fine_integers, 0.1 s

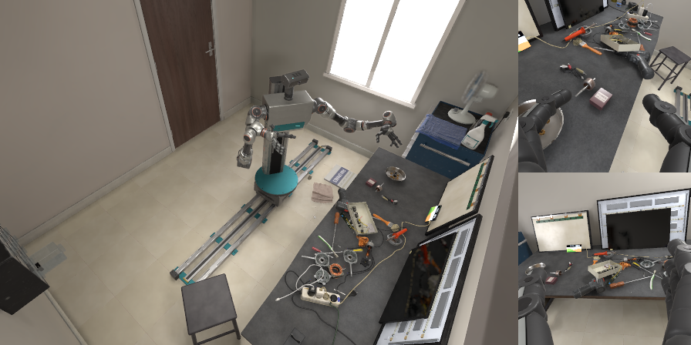R 569 -189 447, 72 69 -7, 69 -72 -5, 126, tips 0 -75 145, 23 74 147, 0 74 147, -23 74 147. L 516 605 262, 79 -50 -36, -50 -86 11, 79, tips 0 52 145, 23 -102 129, 0 -44 147, -23 -102 129. Base. Camera 1777 -742 1539, -66 21 -72, 26 96 4
56937,-18860,44690,-18458,-6898,-16878,12610,0,-7529,14510,2303,7364,14674,0,7364,14674,-2303,7364,14674,51589,60519,26170,22600,-5155,15054,7860,0,5215,14483,2303,-10227,12934,0,-4415,14664,-2303,-10228,12934,0,0,0

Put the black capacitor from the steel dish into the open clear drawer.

56956,-18859,44685,-18463,-6903,-16880,12610,0,-7528,14510,2303,7360,14675,0,7360,14675,-2303,7360,14675,52523,64667,22699,23908,-4701,14765,7254,0,5215,14583,2303,-10234,12927,0,-3915,14665,-2303,-10234,12927,-9,1,1
